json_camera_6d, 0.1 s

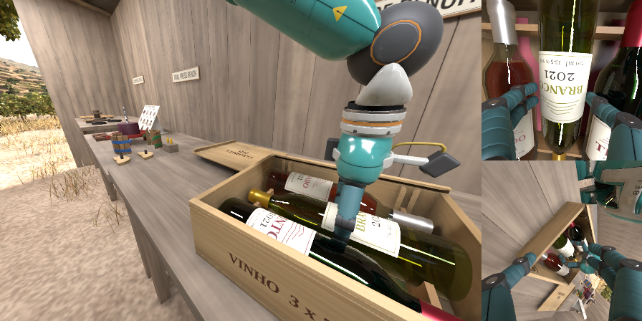R 374 -9 129, -67 70 27, -71 -47 -53, 79, tips 0 -48 145, 12 48 146, -12 47 147. L 169 97 264, 6 91 41, -59 37 -72, 71, tips 0 44 145, 12 -44 147, -12 -44 147. Base. Head 44 21. Camera 255, 0 -94 -35
{"right": {"position": [0.374, -0.009, 0.129], "rotation": [0.243, 0.542, -0.805, -0.705, -0.471, -0.530], "gripper": 0.079, "thumb": [0.000, -0.048, 0.145], "index": [0.012, 0.048, 0.146], "middle": [-0.012, 0.047, 0.147]}, "left": {"position": [0.169, 0.097, 0.264], "rotation": [0.808, 0.194, -0.556, -0.585, 0.367, -0.723], "gripper": 0.071, "thumb": [0.000, 0.044, 0.145], "index": [0.012, -0.044, 0.147], "middle": [-0.012, -0.044, 0.147]}, "base": [0.000, 0.000, 0.000], "head": [0.775, 0.358]}

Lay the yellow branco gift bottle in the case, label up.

{"right": {"position": [0.374, -0.009, 0.128], "rotation": [0.243, 0.543, -0.804, -0.706, -0.470, -0.530], "gripper": 0.079, "thumb": [0.000, -0.048, 0.146], "index": [0.012, 0.048, 0.146], "middle": [-0.012, 0.048, 0.147]}, "left": {"position": [0.167, 0.086, 0.258], "rotation": [0.809, 0.196, -0.554, -0.585, 0.365, -0.724], "gripper": 0.078, "thumb": [0.000, 0.049, 0.144], "index": [0.012, -0.046, 0.147], "middle": [-0.012, -0.046, 0.147]}, "base": [0.000, 0.000, 0.000], "head": [0.775, 0.358]}
